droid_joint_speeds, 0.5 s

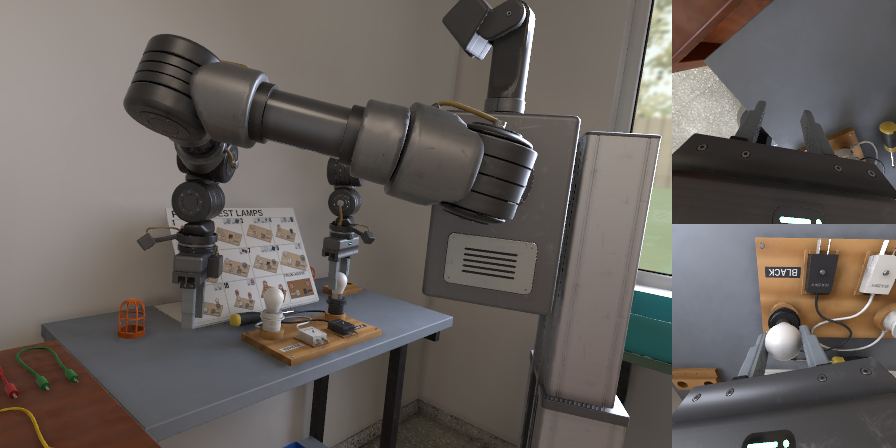R joints 107 38 -119 134 -68 -3 -167, 391 -255 111, 0 0 -100, 19 98 0, 43. L joints 102 19 -114 98 -69 9 8, 531 159 116, 0 0 -100, 35 -94 0, 50. Torso joints 746. Base. Camera 62 834 403, 30 -95 -12, -95 -31 9

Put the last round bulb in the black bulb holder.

[-0.02, 0.00, -0.01, -0.01, 0.01, -0.03, 0.18, 0.65, 0.00, 0.00, 0.00, 0.00, 0.00, 0.00, 0.00, 0.54, 0.000, 0.000, 0.000, 0.000]
